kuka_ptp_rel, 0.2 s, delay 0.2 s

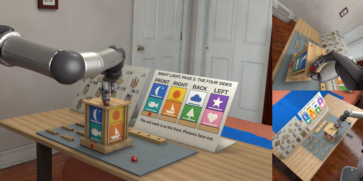R joints 110 113 70 113 -79 -60 -33, 363 -395 207, 0 -1 -100, 87 49 0, 16, tips 12 23 105, 20 52 105, 6 51 105, -8 36 47. Torso joints 824. Base. Camera -929 -908 526, 94 29 -20, 30 -95 4

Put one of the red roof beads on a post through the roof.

PTP_REL {A1 0.38, A2 0.29, A3 0.66, A4 -0.18, A5 1.01, A6 -0.82, A7 -0.25}
GRIP(22.2)
SET_index({index_x 0.1, index_y 1.4, index_z 0.0})
SET_middle({middle_x 0.0, middle_y 2.3, middle_z 0.0})
